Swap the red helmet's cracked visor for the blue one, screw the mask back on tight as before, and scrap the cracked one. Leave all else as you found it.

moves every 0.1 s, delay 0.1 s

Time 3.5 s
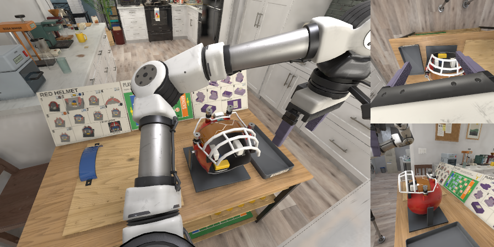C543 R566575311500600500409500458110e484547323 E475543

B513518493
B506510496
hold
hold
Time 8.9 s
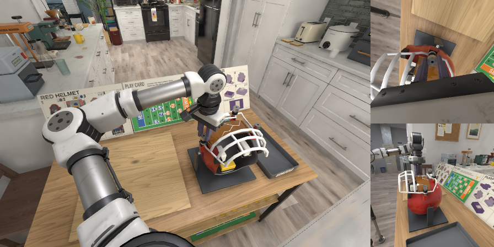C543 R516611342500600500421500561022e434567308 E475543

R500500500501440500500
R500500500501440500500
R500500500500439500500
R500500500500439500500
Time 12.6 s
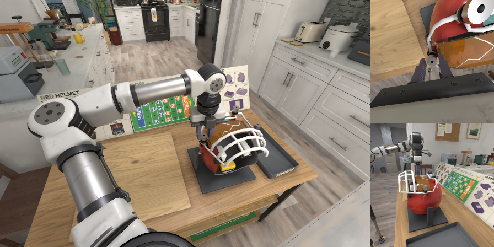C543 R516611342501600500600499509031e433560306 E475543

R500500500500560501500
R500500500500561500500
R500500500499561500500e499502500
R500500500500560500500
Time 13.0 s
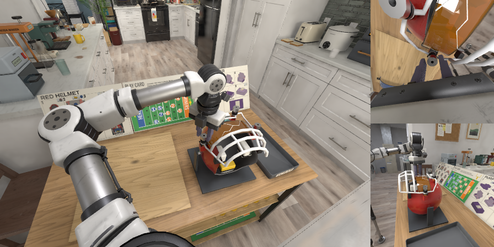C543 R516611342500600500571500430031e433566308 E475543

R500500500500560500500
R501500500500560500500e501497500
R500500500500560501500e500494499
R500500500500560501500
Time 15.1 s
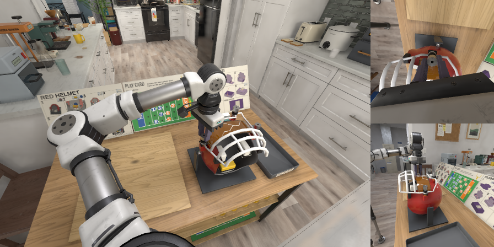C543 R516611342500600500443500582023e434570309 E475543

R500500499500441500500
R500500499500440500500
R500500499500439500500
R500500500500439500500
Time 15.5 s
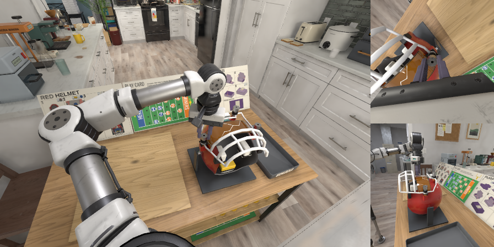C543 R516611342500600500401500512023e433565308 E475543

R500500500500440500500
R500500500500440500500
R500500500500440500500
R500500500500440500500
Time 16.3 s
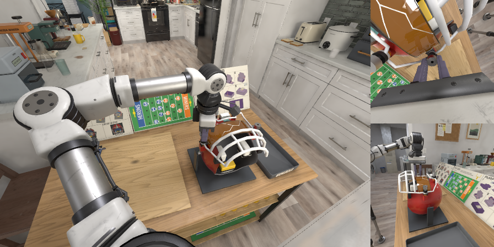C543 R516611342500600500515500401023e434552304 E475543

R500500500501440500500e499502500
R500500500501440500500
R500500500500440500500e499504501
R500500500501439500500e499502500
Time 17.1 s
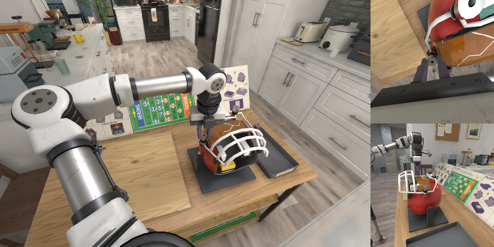C543 R516611342500600500598500519023e434551304 E475543

R500500500500439500500e499501500
R500500500500440500510e500500500
R500500500501440500508e501492497
R500500500501444500500
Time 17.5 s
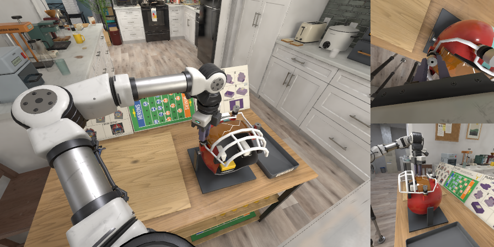C543 R516611342500600500549500587023e434551304 E475543

R500500500500463500500
hold
hold
hold
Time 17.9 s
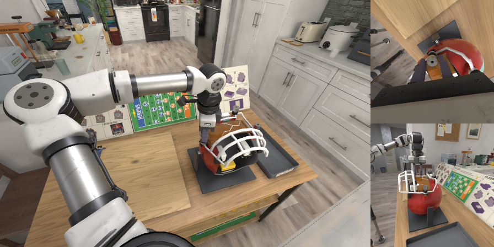C543 R516611342500600500508500600031e435547302 E475543

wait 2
R500500500500524500500
R500500500500548500500
R500500500500559500500
R500500500500560500500e497522507
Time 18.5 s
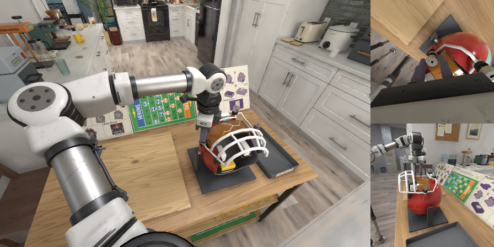C543 R516611342500600500540500592031e434550303 E475543

R500500500500560500500
R500500500500560500500
R500500500500560500500
R500500499500561500500
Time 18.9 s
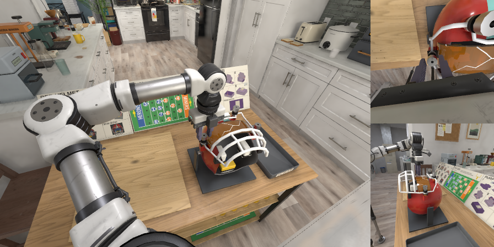C543 R516611342500600500595500530031e433558306 E475543

R500500500500561501500e500519506
R500500500500560501500
R500501500500560500500
R500500500500560500500e499499499
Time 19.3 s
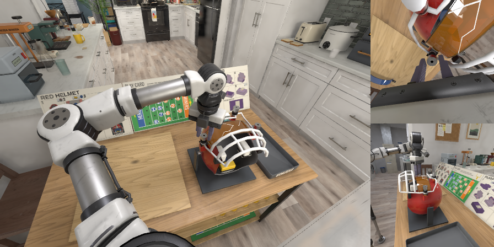C543 R516611342500600500585500447031e434565308 E475543

R500500500500560500500
R500500500500560500500
R501500500499561500500e500495499
R500500500500561501500
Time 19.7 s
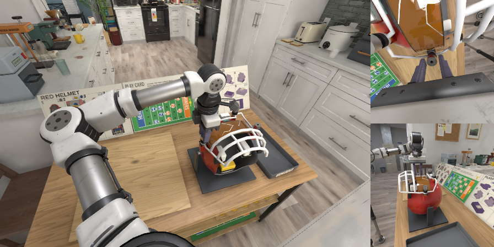C543 R516611342500600500515500401031e433567308 E475543

R500500500500560501500
R500500500500560500500e499499499
R500500501500560500500e499495498
R499500500500560500500
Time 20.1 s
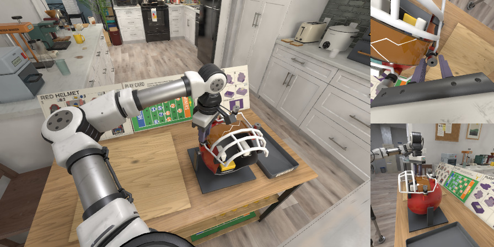C543 R516611342500600500434500425031e434566308 E475543

R500500499499561500500e500500500
R500500500499560500500e500495499
R500500500500560500500
R500500500500560500469
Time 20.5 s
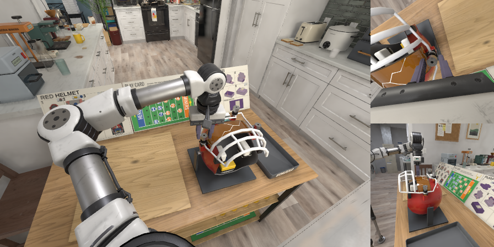C543 R516611342500600500400500501031e433565308 E475543

R500500500500561500500
R500500500500557501500
R500501500500536500500
R500500500500514500500
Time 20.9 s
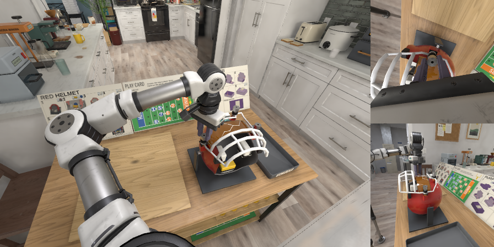C543 R516610342500600500441500581024e434570309 E475543

hold
hold
hold
hold
R501501500500476500500
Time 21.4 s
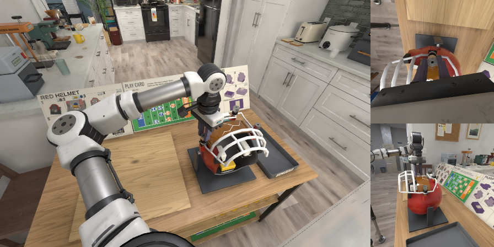C543 R516610342500600500445500584024e434571309 E475543

R501501500500452500500
R501501500501440500500
R500501500501440500500
R500501500500440500500
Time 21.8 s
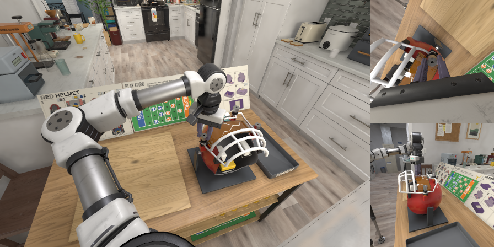C543 R516611342500600500406500533024e434567309 E475543

R500501500500440500500
R500501500500440500500
R500500500500439500500
R500500500500439500500
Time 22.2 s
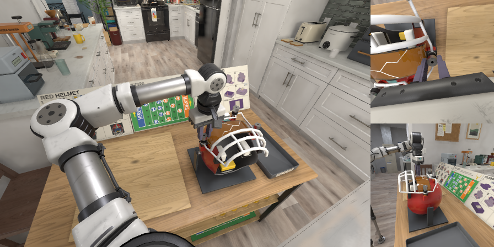C543 R516611342500600500413500450024e433560307 E475543

R500500500500440500500
R500500500501440500500
R500500500501440500500
R500500500501439500500e500495498
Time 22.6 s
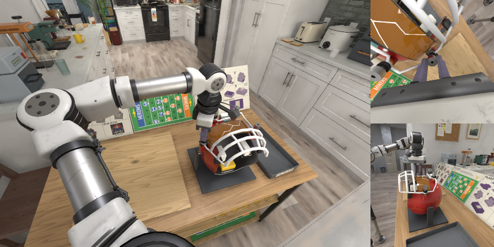C543 R516611342500600500482500402024e434553305 E475543

R500500500500439499500
R500500499500440499500e498506501
R500500499500440500500e498503500
R500500499500440500500e500502501
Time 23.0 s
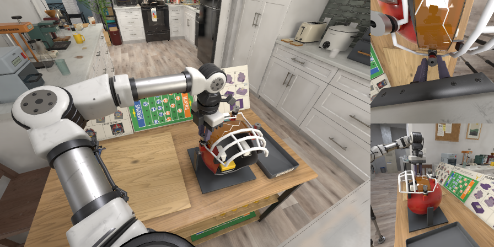C543 R516611342500600500563500423024e434551304 E475543

R500500499500440500500e500500500
R500500499500440500500e500498499
R500500499500440500500e500503501
R500500499500439500500
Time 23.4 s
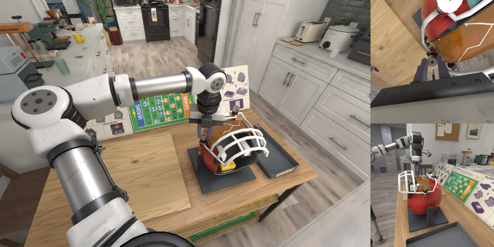C543 R516610342500600500600500498024e434551304 E475543

R500500499500439500500e499503501
R501500499500440500500e500502501
R501500499500440499510e500500500
R501500499500440499508e501492497
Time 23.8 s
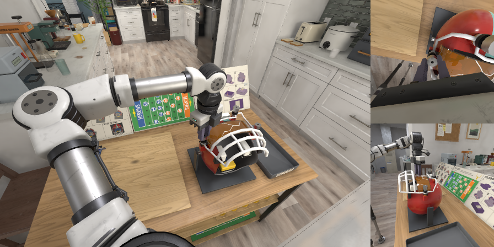C543 R516610342500600500567500575024e434551304 E475543

R501500499500444500500
R501500499500464500500
R500499500500485500500
hold
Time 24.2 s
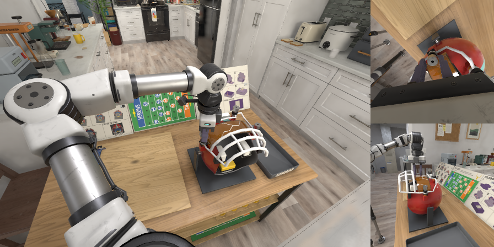C543 R516610341500600500508500600032e435546302 E475543

hold
hold
hold
R500500500500524500500
R500501500500548500500e496520507
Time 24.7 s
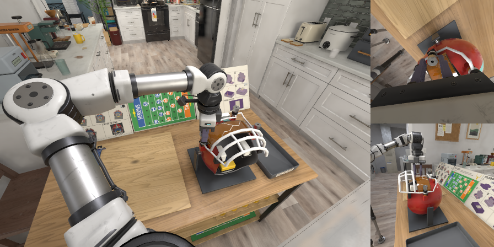C543 R516610342500600500510500599032e435546302 E475543

R500501500500560500500
R500501500500561500500
R500500500500561500500
R500500500500560500500e499520506
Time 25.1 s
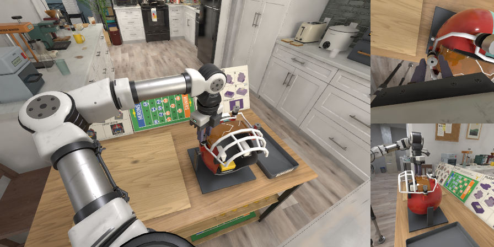C543 R516611342500600500581500558032e434554305 E475543

R500500500500560500500
R500500500500560501500
R500500500500560501500
R500500500500560500500e501518505
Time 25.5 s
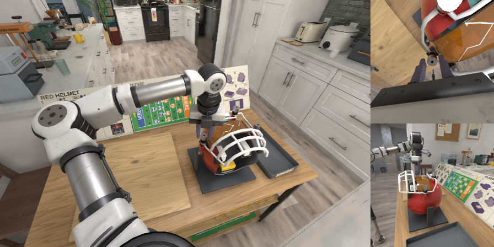C543 R516610342500600500597500476032e433562307 E475543

R500501500500560500500e500509502
R500500500500561500500e501498500
R500500500500561500500
R500500500499560500500e500504501
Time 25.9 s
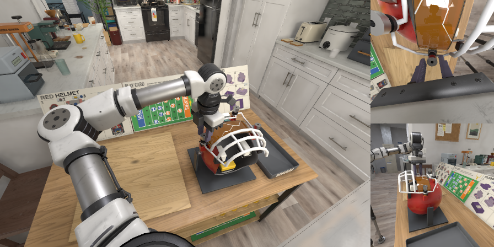C543 R516611342500600500545500411032e433565308 E475543

R500501500500560500500e500497499
R500500500500560501500
R500499500500560501500
R500500500500560500500e500497499
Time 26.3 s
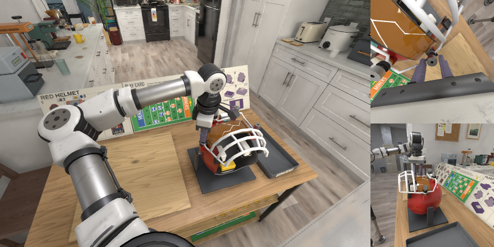C543 R516611342500600500462500408032e433565308 E475543

R500500500500560500500
R500500500500561500500
R501500500499561500500e500498500
R500501501500560500500
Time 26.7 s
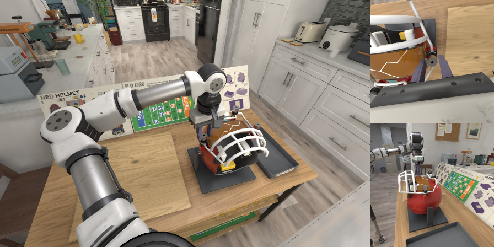C543 R516611342501600500402501480032e434566308 E475543

R499500500500560501500
R500500499500560500468e502505502
R500500500500560500500
R499500500500556500500
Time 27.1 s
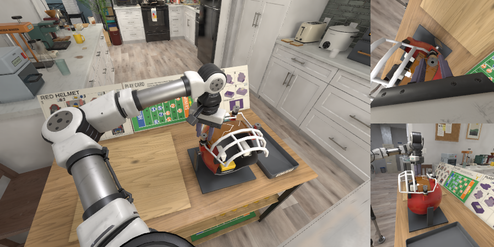C543 R516611342500600500415500552032e434567308 E475543

R500500500500537500500
hold
hold
R501500500500500500500
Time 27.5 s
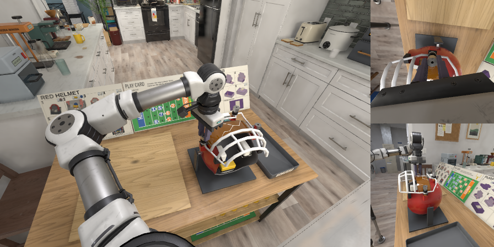C543 R516611342500600500445500584022e434570309 E475543

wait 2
R501500500500476500500
R501500500500452500500
R501500500500440500500
R501500500500439500500
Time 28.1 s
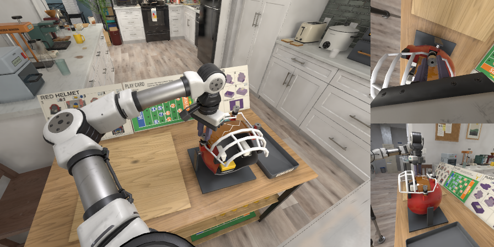C543 R516611342500600500422500562022e434568309 E475543

R501500500500439500500
R500500501500439500500e500479494
R500500501500440500500
R500500501501440500500
